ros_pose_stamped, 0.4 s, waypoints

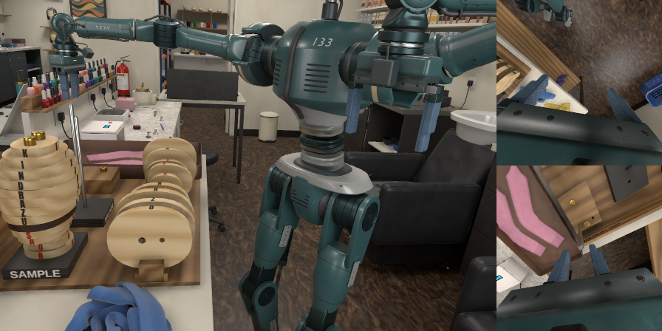R 478 -630 1115, 1 0 -100, 76 65 1, 38. L 292 336 1191, 0 0 -100, 0 100 0, 110. Base. Camera 825 606 1324, -64 -69 -34, -75 66 6
right_pose: {position: {x: 0.4782, y: -0.6296, z: 1.1151}, orientation: {x: 0.419, y: 0.908, z: 0.002, w: 0.003}}
right_gripper: {position: 0.0375}
left_pose: {position: {x: 0.2917, y: 0.3356, z: 1.1914}, orientation: {x: 0.000, y: 1.000, z: 0.000, w: 0.000}}
left_gripper: {position: 0.1100}
base: {forward: 0.0000, left: 0.0000, turn_left: 0.000}

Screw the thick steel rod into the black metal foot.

right_pose: {position: {x: 0.4798, y: -0.6288, z: 1.0649}, orientation: {x: 0.419, y: 0.908, z: 0.003, w: 0.003}}
left_pose: {position: {x: 0.2918, y: 0.3354, z: 1.1913}, orientation: {x: 0.000, y: 1.000, z: 0.000, w: 0.000}}
base: {forward: -0.0001, left: 0.0000, turn_left: 0.000}
